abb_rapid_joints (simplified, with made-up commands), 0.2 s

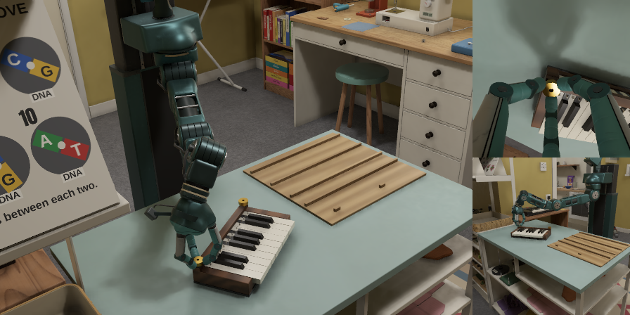R joints 24 74 43 -29 -88 -137, 636 -309 66, 0 1 -100, -28 96 0, 19, tips 0 -18 151, 15 9 151, -15 9 151. Torso joints 418. Base. Camera 1498 -778 836, -73 50 -47, 59 80 -6
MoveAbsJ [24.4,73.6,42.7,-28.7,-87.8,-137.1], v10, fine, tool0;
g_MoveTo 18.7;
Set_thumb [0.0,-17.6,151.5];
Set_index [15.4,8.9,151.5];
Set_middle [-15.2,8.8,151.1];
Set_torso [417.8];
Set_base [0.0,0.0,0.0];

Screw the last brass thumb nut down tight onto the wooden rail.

MoveAbsJ [23.4,78.2,32.0,-34.9,-89.2,-123.6], v300, fine, tool0;
g_MoveTo 3.8;
Set_thumb [0.0,3.9,139.5];
Set_index [-11.5,-6.5,132.6];
Set_middle [10.4,-6.4,133.1];
Set_base [-0.1,0.0,0.0];
